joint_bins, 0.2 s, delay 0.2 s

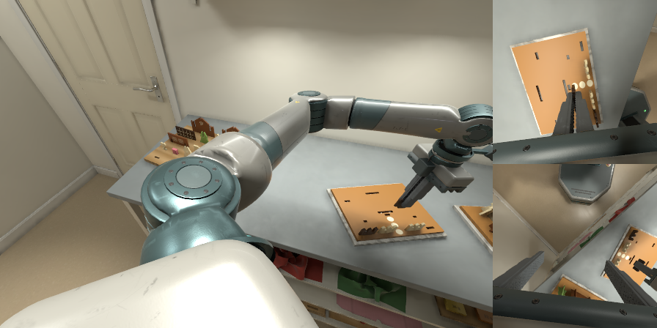R joints 104 17 -84 90 -76 100 -106, 601 -25 300, 0 0 -100, 0 100 0, 128. L joints 79 39 -74 93 -98 99 33, 650 244 117, -1 0 -100, -33 -95 1, 5. Torso joints 753. Base. Head 69 43. Camera 87 79 603, 26 68 -68, 93 -36 0

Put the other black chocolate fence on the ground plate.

128 128 128 128 128 128 128 255 126 110 125 99 122 121 120 0 128 128 128 128 128 128
